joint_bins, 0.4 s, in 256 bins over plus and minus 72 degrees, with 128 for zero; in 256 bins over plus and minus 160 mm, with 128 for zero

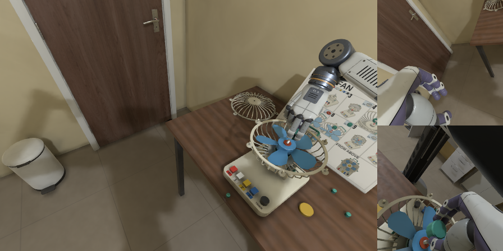R joints 87 34 -81 57 118 -112 -113, 570 -239 237, -1 1 -100, -82 57 1, 25, tips 15 26 124, 24 65 125, 6 66 125, -10 43 56, -22 41 51. L joints 90 119 -46 127 110 -87 15, 280 450 426, 0 0 -100, -100 0 0, 26, tips 15 -26 124, 24 -67 126, 6 -67 125, -10 -40 66, -22 -39 59. Torso joints 682. Base. Head 10 44. Camera 131 14 638, 71 13 -69, 17 -98 0

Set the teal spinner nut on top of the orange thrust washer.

127 124 123 121 128 129 120 27 128 128 128 128 128 128 128 128 128 128 128 128 128 128 128 128 128 128 128 128 128 128 72 128 128 128 128 128 128 128 128 128 128 128 128 128 128 128 127 128 128 128 128 128
